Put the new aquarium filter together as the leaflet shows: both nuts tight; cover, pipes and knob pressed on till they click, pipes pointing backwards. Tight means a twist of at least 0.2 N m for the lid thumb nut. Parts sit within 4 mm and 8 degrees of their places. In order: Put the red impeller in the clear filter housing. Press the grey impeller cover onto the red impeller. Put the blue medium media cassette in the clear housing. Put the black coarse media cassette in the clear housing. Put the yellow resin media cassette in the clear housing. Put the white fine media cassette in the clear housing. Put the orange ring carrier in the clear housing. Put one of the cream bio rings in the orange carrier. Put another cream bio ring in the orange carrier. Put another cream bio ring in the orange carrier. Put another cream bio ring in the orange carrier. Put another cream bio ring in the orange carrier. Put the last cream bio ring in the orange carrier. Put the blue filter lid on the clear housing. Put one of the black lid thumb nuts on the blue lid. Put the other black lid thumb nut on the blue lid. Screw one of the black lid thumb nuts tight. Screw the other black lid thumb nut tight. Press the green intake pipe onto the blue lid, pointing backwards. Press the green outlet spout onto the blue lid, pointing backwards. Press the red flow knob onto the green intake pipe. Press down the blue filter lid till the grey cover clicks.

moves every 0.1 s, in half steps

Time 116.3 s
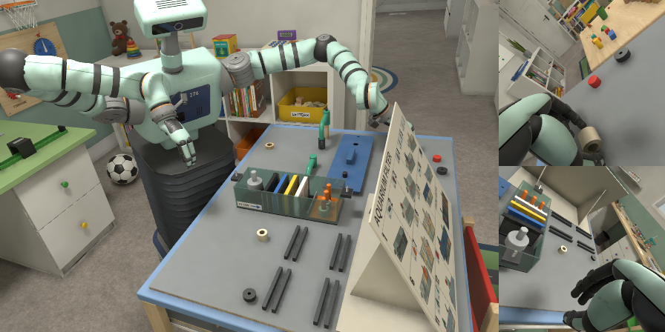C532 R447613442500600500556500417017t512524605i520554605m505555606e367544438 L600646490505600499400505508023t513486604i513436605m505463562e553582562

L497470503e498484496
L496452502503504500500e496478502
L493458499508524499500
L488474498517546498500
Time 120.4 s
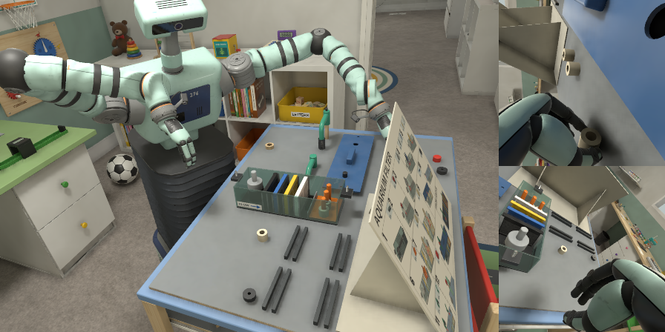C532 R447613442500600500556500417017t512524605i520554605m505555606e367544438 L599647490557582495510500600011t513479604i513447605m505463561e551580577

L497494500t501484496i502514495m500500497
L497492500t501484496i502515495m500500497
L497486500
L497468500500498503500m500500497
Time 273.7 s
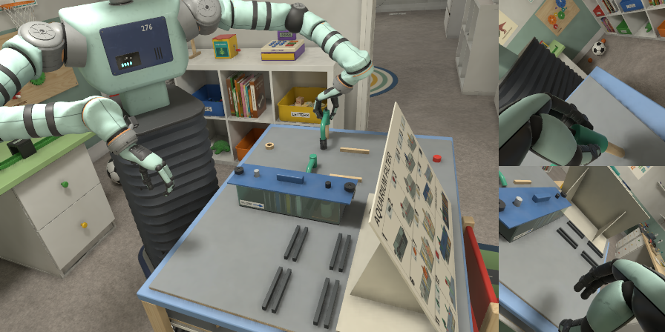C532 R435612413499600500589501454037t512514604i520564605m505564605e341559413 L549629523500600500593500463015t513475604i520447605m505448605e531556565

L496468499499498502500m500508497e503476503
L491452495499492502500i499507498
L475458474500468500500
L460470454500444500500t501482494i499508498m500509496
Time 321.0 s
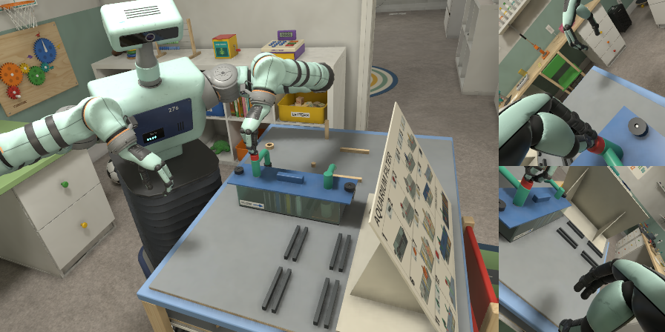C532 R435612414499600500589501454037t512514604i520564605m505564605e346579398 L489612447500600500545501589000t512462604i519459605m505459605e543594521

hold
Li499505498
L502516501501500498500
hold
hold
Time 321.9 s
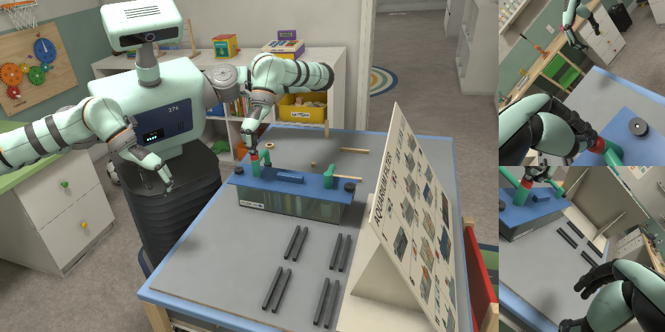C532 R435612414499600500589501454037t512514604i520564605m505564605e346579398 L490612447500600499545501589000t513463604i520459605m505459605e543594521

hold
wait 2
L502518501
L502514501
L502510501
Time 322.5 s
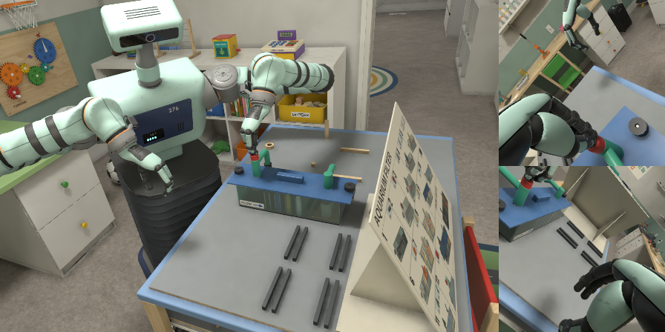C532 R435612413499600500589501454037t512514604i520564605m505564605e346579397 L490612447500600500545500589000t513463604i520459605m505459605e543595521

L500504500
L500498500
L499492502
L499486502
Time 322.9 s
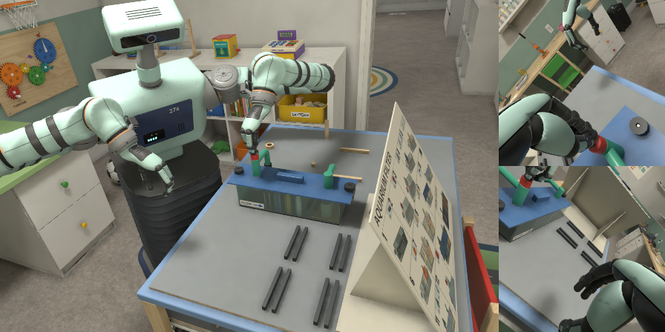C532 R435612413499600500589501454037t512514604i520564605m505564605e346579398 L490611446500600500545500589000t513463604i520459605m505459605e543594520

L497482503i498505498
L497486503
hold
hold
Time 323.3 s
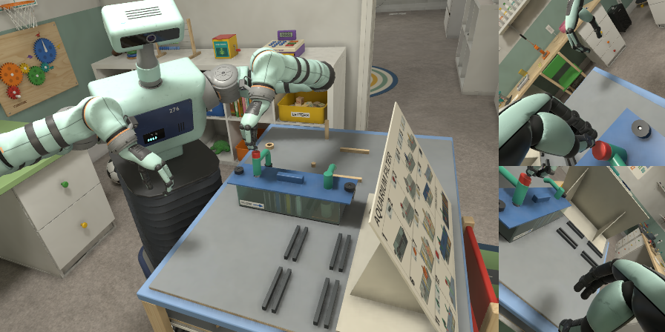C532 R435612413499600500589501454037t512514604i520564605m505564605e346579398 L490609447500600500545500589000t513463604i520458605m505459605e543592520

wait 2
Lt500495498i499503499m500502499
Lt500501499i500497500m500496500
Lt500513501i502488501m500486501
R499498502 Lt500520501i501483501m500484501
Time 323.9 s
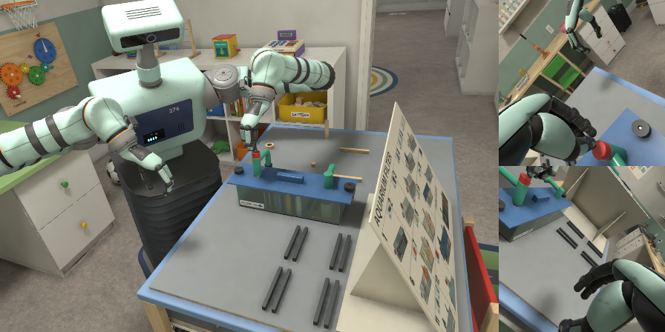C532 R435612413499600500589501454037t512514604i520564605m505564605e346579398 L490609447500600500545500589004t513468604i521452606m505451605e543592520

Lt500519501i500482500m500482501
Li499489499m500490500
Lt500505500
hold
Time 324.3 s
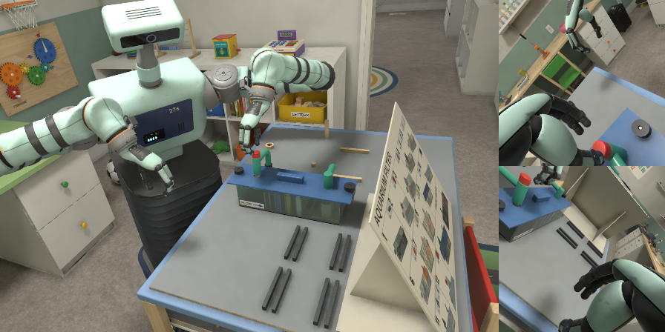C532 R435612413499600500589501454037t512514604i520564605m505564605e346579398 L490609447500600500545500589033t513484605i520438605m505438605e543593520

Lm500499500
hold
L499500502
L502506507
L504514511
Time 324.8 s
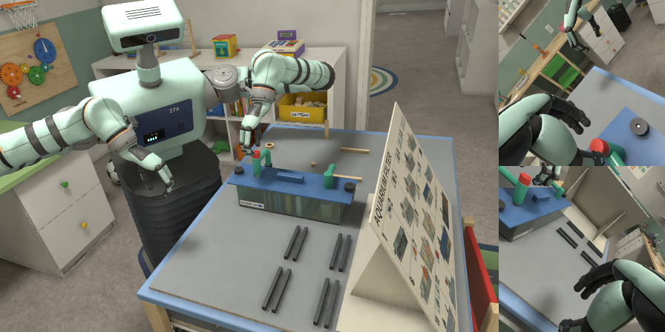C532 R435612413499600500589501454037t512514604i520564605m505564605e346579398 L490610447500600500545500589033t513484605i520438605m505438605e543593521

L504520508499500502500
L499524504
L495518496
L491508492
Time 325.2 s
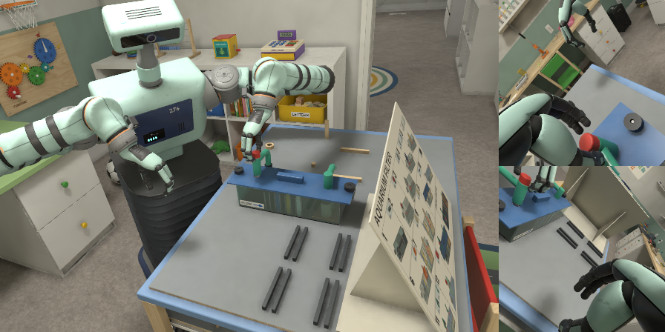C532 R435612413499600500589501454037t512514604i520564605m505564605e346579398 L490615447499600500545501589033t513484605i520438605m505438605e543596522

L492502494
hold
hold
hold
Lt500494500i500505500m500505500
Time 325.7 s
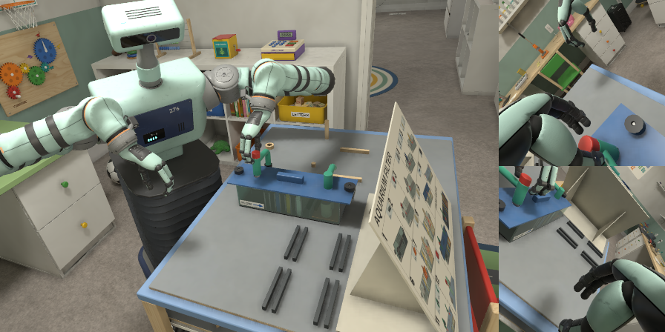C532 R435612413499600500589501454037t512514604i520564605m505564605e346579398 L489615446500600500545500589033t513484605i520438605m505438605e543597521

L499498502
Lt500494500i500505500m500505500
Lt500495500i500505500m500506500
Lt500495500i500505500m500505500
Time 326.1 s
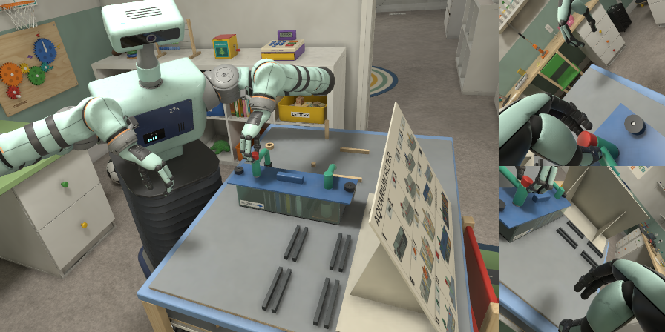C532 R435612413499600500589501454037t512514604i520564605m505564605e346579398 L489615446500600500545500589020t513477605i520445605m505445606e543597521

Lt500495500i500505500m500506500
Lt500499500i500505500m500506500
Li500505500m500501499
Li499505500
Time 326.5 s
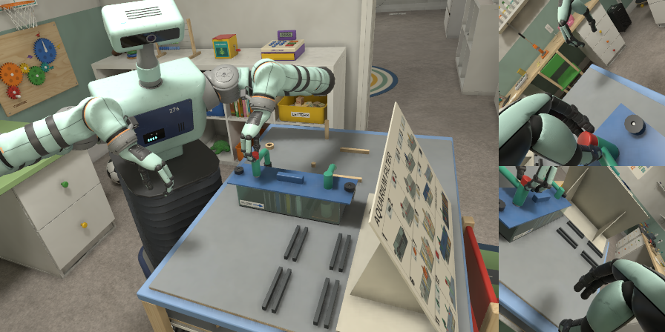C532 R435612413499600500589501454037t512514604i520564605m505564605e346579398 L489615446500600500545500589016t513477605i521450606m505447606e543597521

Li499506500m500499499
Lt500493498i499502499m500503499
Lt501484495i499506497m500507497
Lt502480494i498507497m500509497
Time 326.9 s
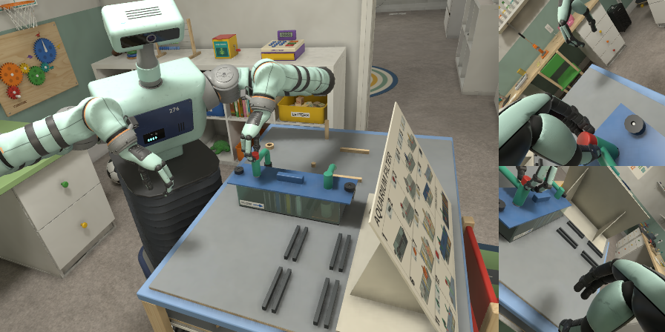C532 R435612413499600500589501454037t512514604i520564605m505564605e346579398 L489615446500600500545500589014t513476605i520451606m505448605e543597521

Li498508497
hold
Li499509496m499509496
Lt501482494m499510496
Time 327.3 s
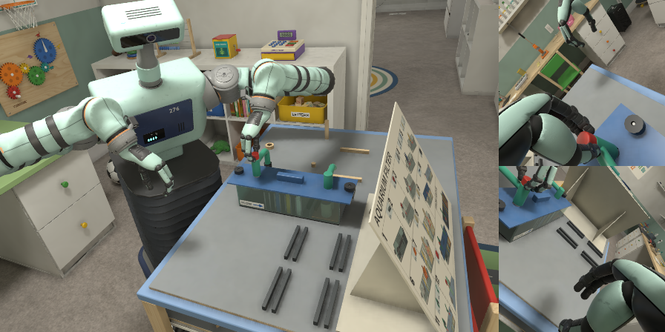C532 R435612413499600500589501454037t512514604i520564605m505564605e346579398 L489615446500600500545501589012t513475605i520452605m506448605e543597521

hold
Lt501481493i498508497
L497496503498500499500t502480493
L499494504497502497500m500510496
L499492504i498509496m500511495
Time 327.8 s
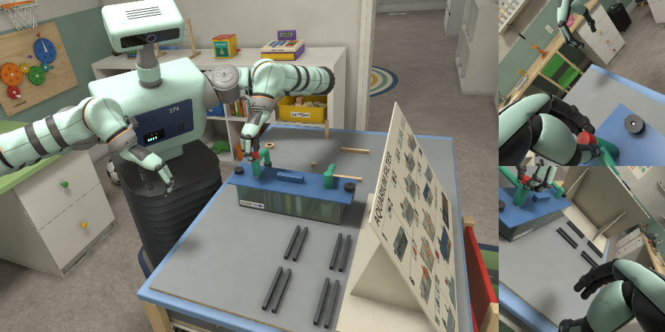C532 R435612413499600500589501454037t512514604i520564605m505564605e346579398 L489615447500600499546501589012t513474605i521452605m505448605e543597522

L497490503t502479492
L497488503
L499490502
L499490502t502478492i497509497m499512495
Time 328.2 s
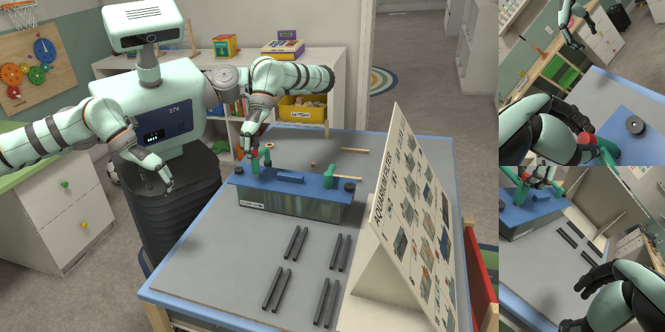C532 R435612413499600500589501454037t512514604i520564605m505564605e346579398 L489614447501600498546501589012t513474605i521452605m506448605e543596521

L499490502t502477491i497510496m498513494
hold
hold
hold
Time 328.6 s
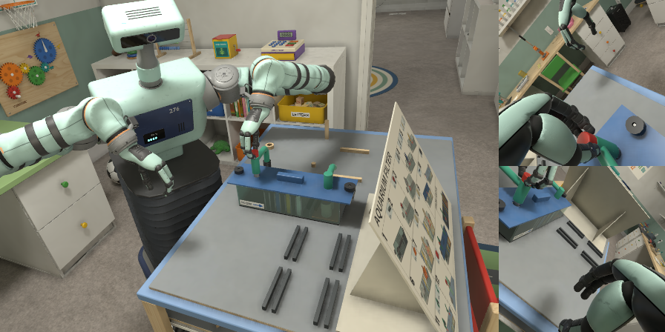C532 R435612413499600500589501454037t512514604i520564605m505564605e346579398 L489614447501600498546501589012t513474605i520452605m504448605e543595521

L499492502
hold
hold
L497492503498506499500
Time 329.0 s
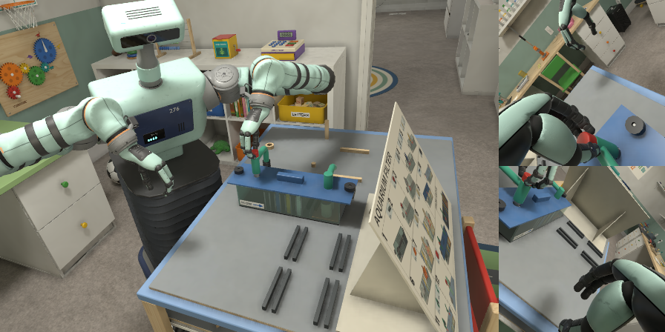C532 R435612413499600500589501454037t512514604i520564605m505564605e346579398 L489614447501600498546501589011t513474604i520452605m504448605e543595521

L498492506495508496500
L498492506497504497500
L497492503
hold
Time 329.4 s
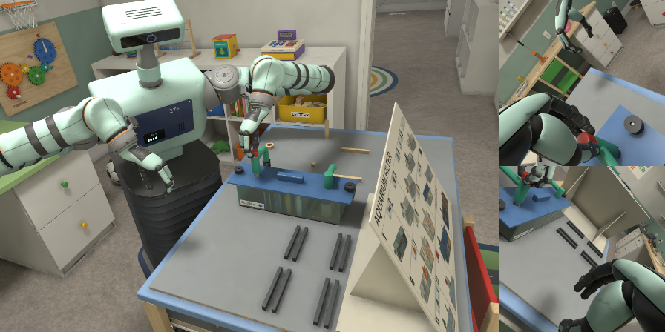C532 R435612413499600500589501454037t512514604i520564605m505564605e346579398 L489613447502600497549502587011t513474604i520453605m504448606e543596522

hold
L499496502500504500500
L499500502498506499500
L497500500498506499500
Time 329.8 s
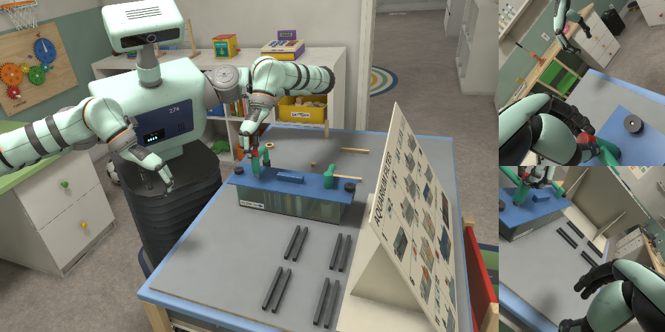C532 R435612413499600500589501454037t512514604i520564605m505564605e346579398 L489614447502600497551502586010t514474604i520453605m504448605e543597522

L497502500500506500500t500479492i498508497m501514493
L499504502
L499504502
hold
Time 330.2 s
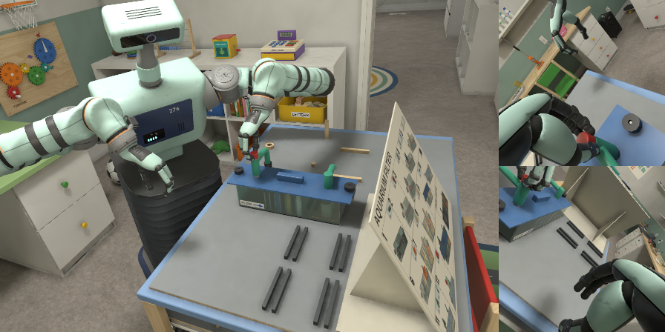C532 R435612413499600500589501454037t512514604i520564605m505564605e346579398 L489615447502600496554502584010t513474604i520454605m505448605e543598522

L500498503
hold
hold
hold
Lt500489497i499504499m500507497
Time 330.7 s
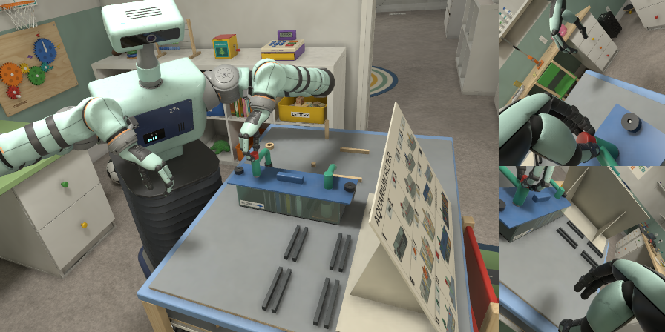C532 R435612413499600500589501454037t512514604i520564605m505564605e346579398 L489615447502600496554502584010t513474604i520454604m505448605e543598522

Lt501500500i500501500m500501500
Lt500501500i500499500m500499500
Lt500501500i500498500m500498500
Lt500501500i500497500m500498500
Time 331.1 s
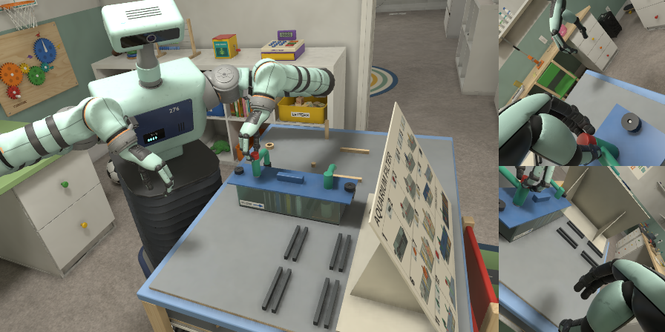C532 R435612413499600500589501454037t512514604i520564605m505564605e346579398 L489615447502600496554502584015t513476605i521452605m505446606e543598522

Lt500502500i500497500m500497500
Lt500508499i500489500m500492499
L499498502i500488500
Lt500506500
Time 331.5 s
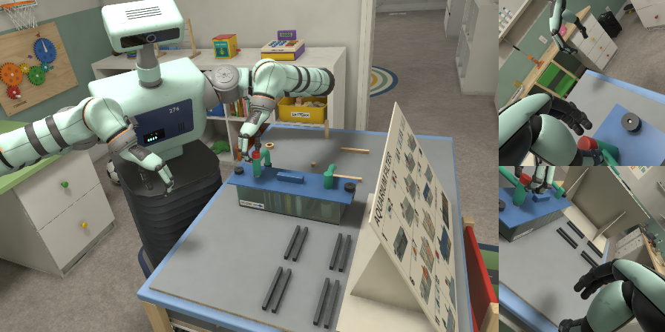C532 R435612413499600500589501454037t512514604i520564605m505564605e346579398 L489615447502600496554502584030t513483604i521441605m505439605e543598522

Lm500498500
Li499498500
Lt500499500
L499490502500498500500
L503478503502494501500
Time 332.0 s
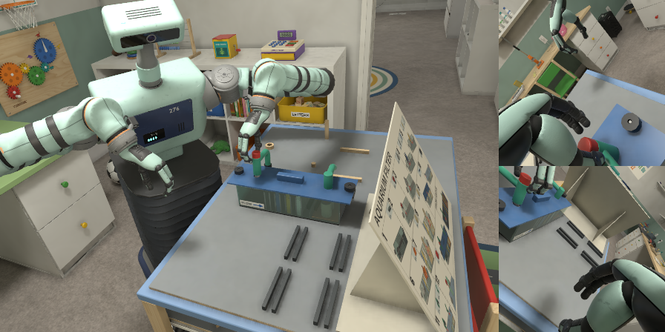C532 R435612413499600500589501454037t512514604i520564605m505564605e346579398 L489615447502600496553502585034t513484605i520438605m505437605e543597522

L507474504503490503500
L509476505503486503500
L507482504503488503500
hold
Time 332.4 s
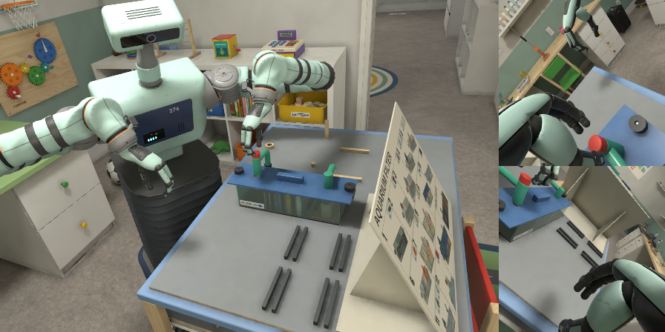C532 R435612413499600500589501454037t512514604i520564605m505564605e346579398 L491610448500600499545501589033t513484605i520438605m505437605e543593523

hold
hold
Lt500495500i500504500m500505500
hold
Lt500495500m500505500
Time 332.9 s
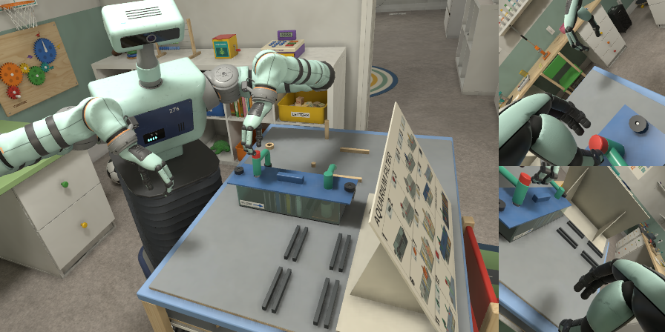C532 R435612413499600500589501454037t512514604i520564605m505564605e346579398 L491610448500600499545501589027t513481605i520441605m505441605e543593523

Lt500496500i500504500m500505500
Lt499496500m500505500
Lt499496500i500503500m500505500
Lt500496500i500504500m500505500
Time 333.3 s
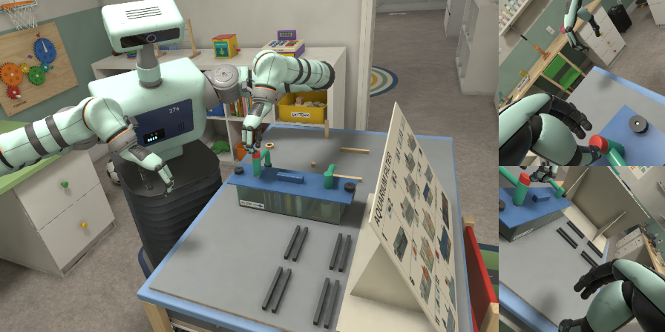C532 R435612413499600500589501454037t512514604i520564605m505564605e346579398 L491610448500600499545501589018t513476605i520445605m505447605e543593523

Lt500496500m500505500
Lt500496500i500504500m500505500
Lt500495500i500504500m500505500
Lt500495500i500504500m500505500
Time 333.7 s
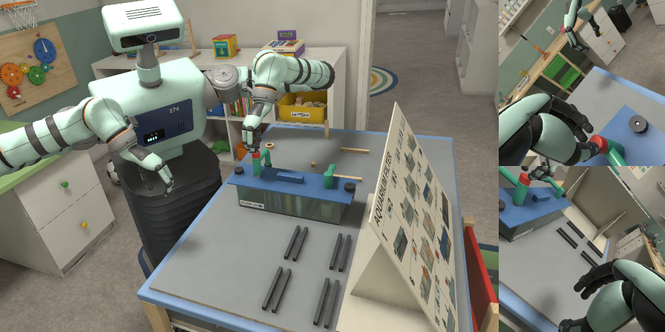C532 R435612413499600500589501454037t512514604i520564605m505564605e346579398 L491610448500600499545501589009t513472605i520448605m505452605e543593523

Lt500495500i500504500m500505500
Lt500495500i500504500m500504500
Lt500495500i500504500m500503500
L500498503t500496500i500504500
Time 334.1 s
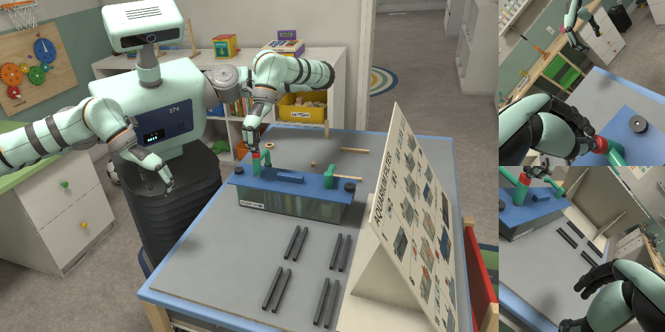C532 R435612413499600500589501454037t512514604i520564605m505564605e346579398 L491610448500600499545501589000t513466605i520453605m505457606e543593523

L500502503503498500500i500505500
L499504504t500495498i500501499m500503498
L499504504t500492497i499503499m500504498
L499504502t500495498i500501499m500502498
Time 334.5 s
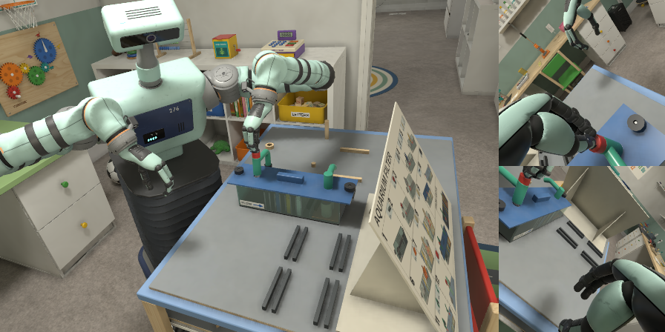C532 R435612413499600500589501454037t512514604i520564605m505564605e346579398 L491611448500600500544500590000t513464605i520456605m505458605e543593523

L497504497t500495499m500502499
L495504493
L494504492
L494506495t500492497i499503499m499504498
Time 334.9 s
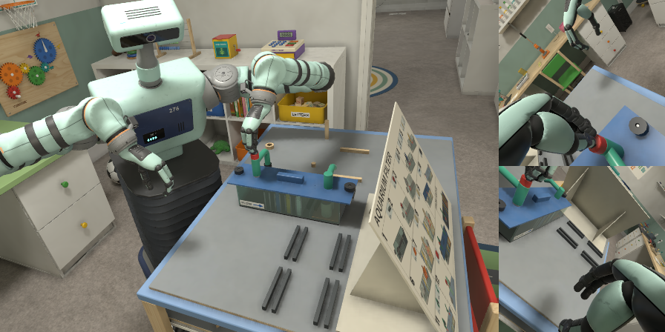C532 R435612413499600500589501454037t512514604i520564605m505564605e346579398 L490611447500600500545500590000t513463605i520456605m506457605e543593521

L498506499t500489496i498504499m499506498
hold
hold
Lt501492497m500504498
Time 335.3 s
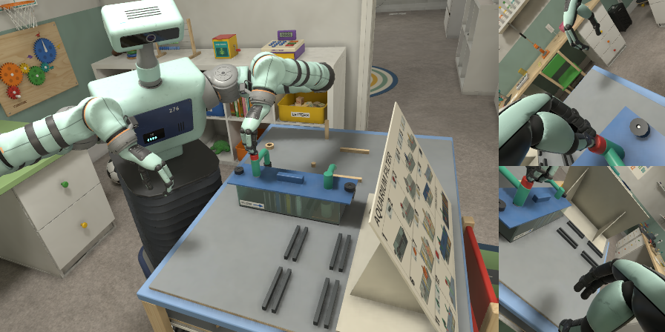C532 R435612413499600500589501454037t512514604i520564605m505564605e346579398 L490611446500600500545500590000t513462604i519456605m505459605e543593520

Lt500493497
Lm499503498
L500506503
L500508503t500491497
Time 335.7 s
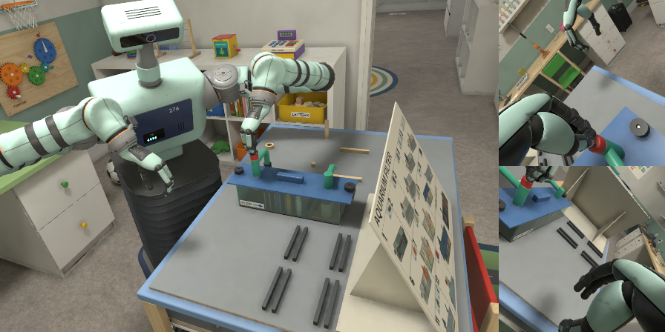C532 R435612413499600500589501454037t512514604i520564605m505564605e346579398 L490611446500600500545500590000t513463604i519456605m505459605e543593520

L502510501t501489496i499504498m500504498
L502512501
L503514503t501490496e498518499
L503514503
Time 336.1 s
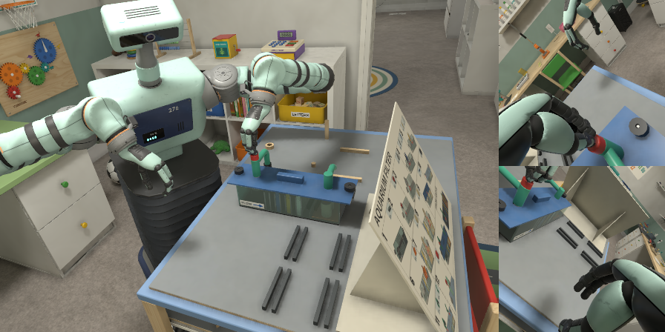C532 R435612414499600500589501454037t512514604i520564605m505564605e346579398 L490612447500600500544500590000t513462604i519456605m505459605e543594521

L502514501
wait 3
L502512501
L502508501
L500502500
R505496504 L501494498
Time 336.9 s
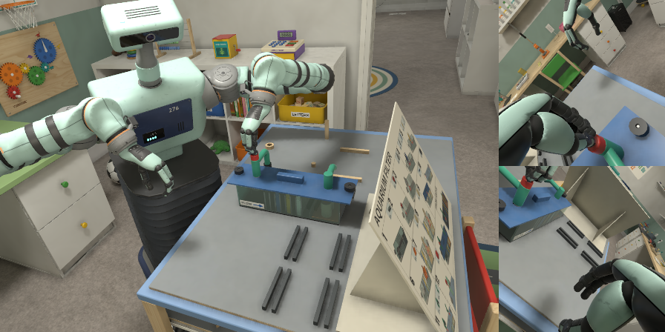C532 R435612413499600500589501454037t512514604i520564605m505564605e346579398 L490612446500600500545500590000t513462604i519456605m505459605e543594520

R524488518 L507476498t500490496i499505498
R548482533500498500500 L518460494
R572476547 L543470483500502500500
R592472559498496499500 L567488473
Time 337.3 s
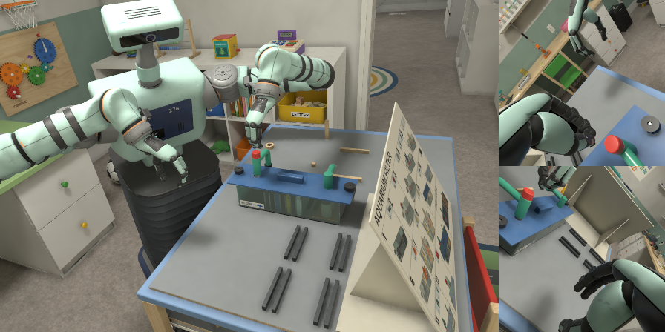C532 R443610418499600501589501455037t512514604i520564605m505564605e360577395 L493607445500600500545500589000t513462604i519456605m505459605e543592520

R601474563 L578498469500502500500
R601478566501496498500 L577506470498502499500
R601484566501496498500e624492523 L565520476
R600488565500496497500 L549536481
